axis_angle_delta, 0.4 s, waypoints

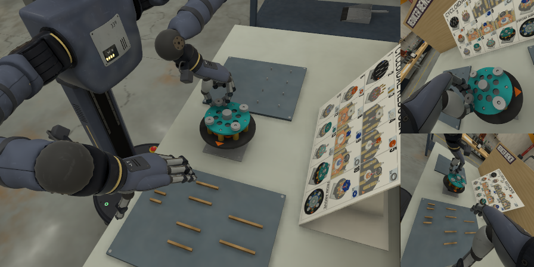R 540 -360 192, 0 0 -100, 34 94 0, 96, tips 15 -26 115, 21 119 115, 4 121 117, -12 121 113, -28 117 92. L 482 2 117, 0 0 -100, -73 -68 -1, 19, tips 14 -28 124, 24 -62 126, 6 -63 126, -10 -40 66, -22 -39 60. Base. Camera 830 -571 707, -41 55 -73, 85 51 -9

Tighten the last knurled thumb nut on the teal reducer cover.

right position: 0.0 0.1 0.0; thumb: 0.0 0.0 0.0; middle: 0.0 0.0 0.0; little: 0.0 0.0 0.0
left position: 0.0 0.0 -0.2; rotation: 0.00 0.01 -1.00 37.5; gripper: 0.2; thumb: 0.2 -1.3 -0.4; index: -0.1 0.6 -0.2; middle: 0.0 0.5 -0.3; ring: 0.0 0.0 -0.3; little: 0.1 0.0 -0.2
base: 0.0 0.0 0.0
